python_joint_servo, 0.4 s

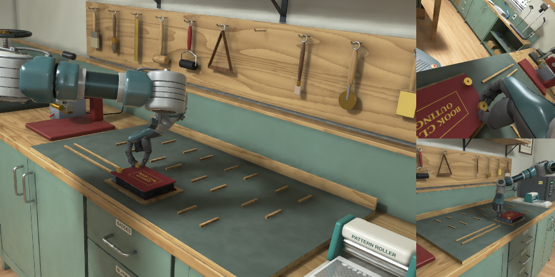R joints 81 64 -103 83 129 -60 -86, 499 -278 68, -1 0 -100, 4 100 0, 13, tips 14 34 124, 24 61 125, 6 62 125, -10 40 59, -21 40 54. Torso joints 710. Base. Camera -762 -842 612, 92 24 -31, 28 -96 6
arm.servo_j([1.417, 1.121, -1.796, 1.456, 2.243, -1.053, -1.494])
arm.gripper.move(0.013)
arm.move_thumb(0.014, 0.034, 0.124)
arm.move_index(0.024, 0.061, 0.125)
arm.move_middle(0.006, 0.062, 0.125)
arm.move_ring(-0.010, 0.040, 0.059)
arm.move_little(-0.021, 0.040, 0.054)
torso.move(0.710)
base.move(0.000, 0.000, 0.000)

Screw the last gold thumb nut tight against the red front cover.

arm.servo_j([1.547, 1.284, -1.990, 1.763, 1.884, -0.552, -0.643])
arm.gripper.move(0.000)
arm.move_thumb(0.016, 0.042, 0.121)
arm.move_index(0.023, 0.055, 0.124)
arm.move_middle(0.006, 0.057, 0.123)
arm.move_ring(-0.010, 0.041, 0.057)
arm.move_little(-0.021, 0.041, 0.052)
